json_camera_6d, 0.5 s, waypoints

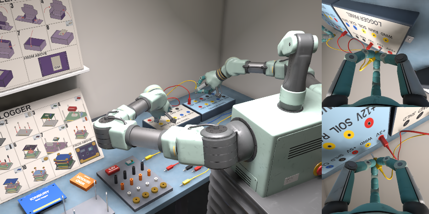R 182 -83 1794, -62 42 66, -73 -61 -30, 5, tips 0 -7 143, 12 5 144, -11 4 144. L -2 24 1600, 9 26 96, -27 94 -22, 5, tips 0 8 141, 11 -3 143, -12 -3 143. Base. Camera 910, 0 -87 -49
{"right": {"position": [0.182, -0.083, 1.794], "rotation": [-0.277, 0.668, -0.690, -0.733, -0.611, -0.298], "gripper": 0.005, "thumb": [0.000, -0.007, 0.143], "index": [0.012, 0.005, 0.144], "middle": [-0.011, 0.004, 0.144]}, "left": {"position": [-0.002, 0.024, 1.600], "rotation": [0.959, 0.237, -0.152, -0.267, 0.937, -0.224], "gripper": 0.005, "thumb": [0.000, 0.008, 0.141], "index": [0.011, -0.003, 0.143], "middle": [-0.012, -0.003, 0.143]}, "base": [0.000, 0.000, 0.000]}

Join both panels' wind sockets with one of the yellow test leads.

{"right": {"position": [0.180, -0.060, 1.804], "rotation": [-0.278, 0.650, -0.708, -0.729, -0.622, -0.285], "gripper": 0.000, "thumb": [0.000, -0.008, 0.142], "index": [-0.005, 0.004, 0.136], "middle": [0.003, 0.002, 0.137]}, "left": {"position": [-0.002, 0.046, 1.611], "rotation": [0.968, 0.146, -0.204, -0.191, 0.957, -0.218], "gripper": 0.000, "thumb": [0.000, 0.008, 0.141], "index": [0.001, -0.001, 0.138], "middle": [-0.002, -0.001, 0.138]}, "base": [0.000, 0.000, 0.000]}
